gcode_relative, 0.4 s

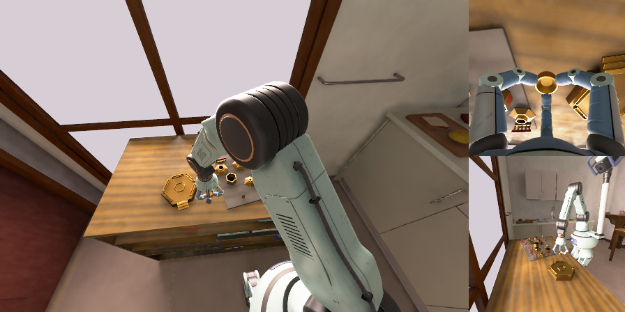R 391 279 46, 0 0 -100, 41 91 0, 31, tips 0 -24 132, 20 11 132, -21 11 132. Base. Head -6 50. Camera 46 202 715, 64 -7 -77, -11 -99 0

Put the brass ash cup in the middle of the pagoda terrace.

G91 G1 X33.4 Y89.2 Z3.9 A0.3 B0.2 C4.9 S16.0
